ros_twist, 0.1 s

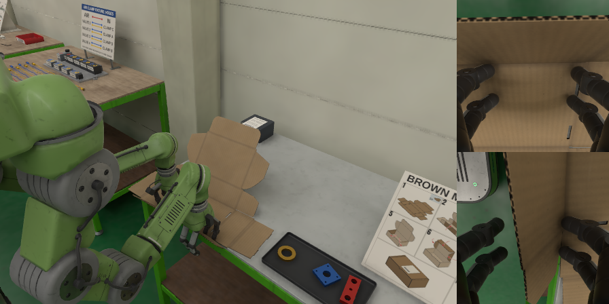R 415 -127 817, 5 0 -100, 100 5 5, 59, tips 19 -37 146, 18 38 147, -18 38 146, -18 -38 147. L 457 60 821, 4 0 -100, -6 100 0, 79, tips 18 47 146, 18 -48 147, -18 -47 147, -18 48 147. Base. Camera -73 -672 1614, 63 56 -54, 67 -75 0

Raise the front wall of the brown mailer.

right_twist: {linear: {x: -0.047, y: 0.012, z: 0.000}, angular: {x: -0.01, y: -0.01, z: -0.08}}
right_gripper: {position: 0.059}
right_thumb: {thumb_x: 0.000, thumb_y: 0.000, thumb_z: 0.000}
right_index: {index_x: 0.000, index_y: 0.000, index_z: 0.000}
right_middle: {middle_x: 0.000, middle_y: 0.000, middle_z: 0.000}
right_ring: {ring_x: 0.000, ring_y: 0.000, ring_z: 0.000}
left_twist: {linear: {x: -0.015, y: 0.007, z: 0.001}, angular: {x: 0.00, y: 0.00, z: -0.11}}
left_gripper: {position: 0.078}
left_thumb: {thumb_x: 0.000, thumb_y: 0.000, thumb_z: 0.000}
left_index: {index_x: 0.000, index_y: 0.000, index_z: 0.000}
left_middle: {middle_x: 0.000, middle_y: 0.000, middle_z: 0.000}
left_ring: {ring_x: 0.000, ring_y: 0.000, ring_z: 0.000}
cmd_vel: {linear: {x: 0.000, y: 0.000}, angular: {z: 0.00}}
